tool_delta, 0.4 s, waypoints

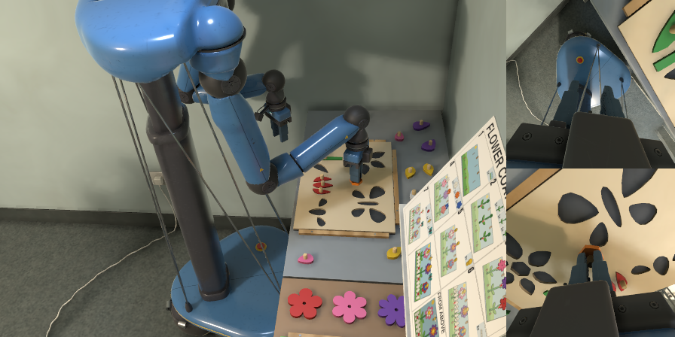R 183 1115 1199, 0 100 -1, -48 -1 -88, 11. L -46 1112 1443, 1 100 0, 54 0 -84, 35. Base. Camera 1185, -8 65 75, 99 13 0

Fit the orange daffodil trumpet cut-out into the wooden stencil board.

R482384498501500491489 L501500501500500500500 B500500500
